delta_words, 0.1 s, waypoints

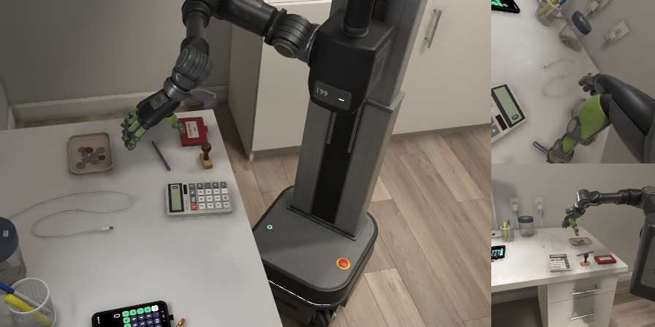R -154 958 1066, -1 100 8, -88 3 -47, 83, tips 16 -17 107, 25 115 100, 7 117 105, -12 117 100, -32 110 81. Camera 1107, 5 69 72, 100 -7 0

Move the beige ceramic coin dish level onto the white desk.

R left 73 down 20 away 30 cw 3 tipleft 1t500501500i500501500m500499501r500500500l500500500
